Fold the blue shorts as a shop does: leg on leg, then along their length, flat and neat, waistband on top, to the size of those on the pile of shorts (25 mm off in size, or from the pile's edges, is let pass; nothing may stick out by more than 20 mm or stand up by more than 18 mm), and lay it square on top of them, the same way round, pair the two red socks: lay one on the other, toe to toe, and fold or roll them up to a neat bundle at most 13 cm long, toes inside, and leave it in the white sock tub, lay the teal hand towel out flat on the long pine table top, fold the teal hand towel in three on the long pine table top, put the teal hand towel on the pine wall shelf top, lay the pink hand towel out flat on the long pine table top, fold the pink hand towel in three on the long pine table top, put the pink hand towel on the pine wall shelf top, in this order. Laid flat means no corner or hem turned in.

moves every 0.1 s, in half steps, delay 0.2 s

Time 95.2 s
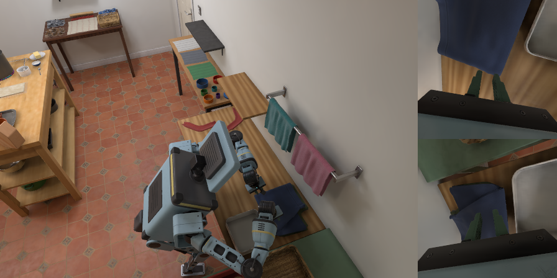C547 R581868428533594512411535469024e535829351 L565868475533594512411535470024e528820544

R546518538495500513500 L551518520495500513500
R545522535495500513496 L551520520495500513500
R544522532495500513500 L549522519495500513500
R544524532495500513500 L549524519493500512500
R542526531494500511500 L547526518493500512500
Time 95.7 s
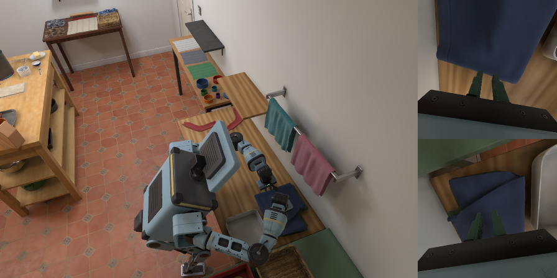C547 R594873438520598507408521468020e543829369 L579873480520598507408521468021e529825543

R541530530495500513500 L547530518495500513500
R541534529495500513500 L545534517495500513500
R541538526495500513500 L542536515496500512500
R532536521497500510500 L534534513497500510500
R522528514496500507500 L525526509496500507500
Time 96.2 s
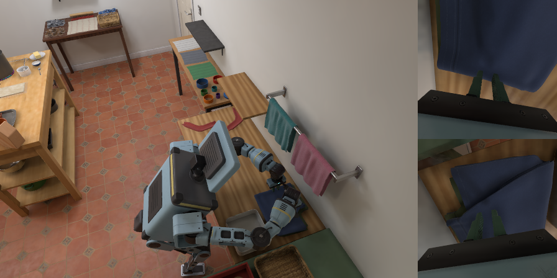C547 R606882446507600502406507467020e547831390 L592882485507600502406507467021e530830535

R512514507 L513514505
hold
hold
hold
hold
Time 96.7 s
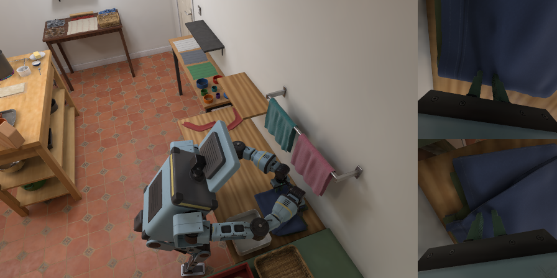C547 R609885448504600500406504467020e547831398 L595885486504600501406504467021e531831531

hold
R500502500 L500500500
L500502500
R500504500 L500504500
L500504500
R500504500 L500504500
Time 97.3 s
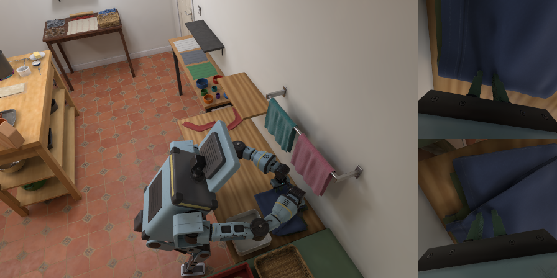C547 R609886448504600501406504467020e547832398 L595886486504600501406504467021e531832531

L500504500500500500497
R500504500 L500502500500500500508
L500502500
R500504500 L500504500
hold
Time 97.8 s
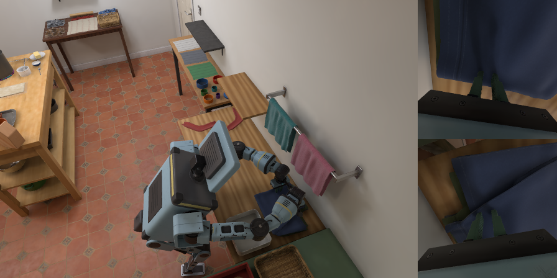C547 R609887448504600501406504467020e547832398 L595887486504600501406504467019e531832531

R500504500 L500504500
hold
R502504501 L502504501
R504504500 L504502502
R506504501 L505502503
